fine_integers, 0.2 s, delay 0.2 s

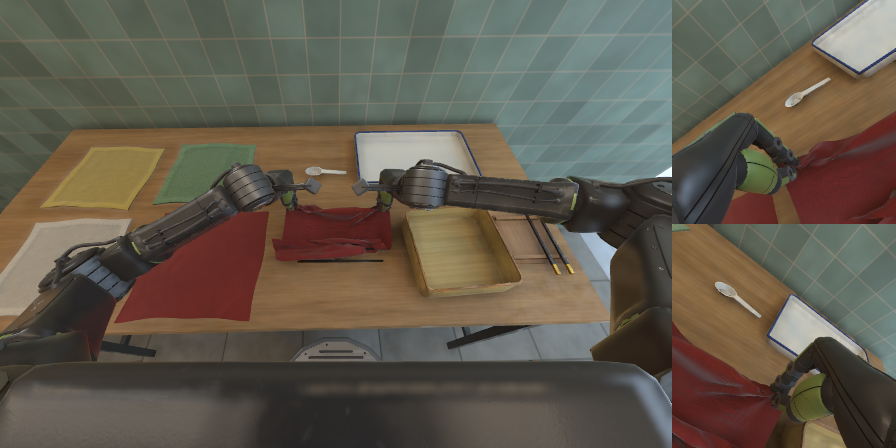R 477 -119 87, 5 5 -100, 100 1 5, 0, tips 13 34 125, 23 46 124, 8 48 125, -10 43 56, -22 42 51. L 477 114 85, 5 -8 -100, -100 -1 -5, 0, tips 15 -38 125, 24 -48 125, 7 -49 125, -10 -43 56, -22 -42 51. Base. Head 0 57. Camera 93 0 586, 54 0 -84, 0 -100 0
47663,-11923,8697,-22010,-22353,-1164,0,1343,3395,12502,2255,4593,12416,780,4754,12537,-995,4273,5568,-2185,4165,5075,47680,11367,8490,22119,-21900,1407,0,1481,-3751,12509,2433,-4779,12493,710,-4875,12549,-970,-4291,5582,-2178,-4152,5098,0,0,0,-16,9987

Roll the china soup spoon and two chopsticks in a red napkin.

50954,-11739,7982,-22125,-22499,-1618,27,1680,5568,11730,2045,3901,12102,480,3823,11997,-1020,4258,5568,-2149,4165,5079,50969,11641,7771,22296,-22106,1704,28,1687,-5820,11726,2061,-3933,12113,536,-3996,12072,-980,-4315,5564,-2143,-4153,5099,5,-9,2,-23,9986
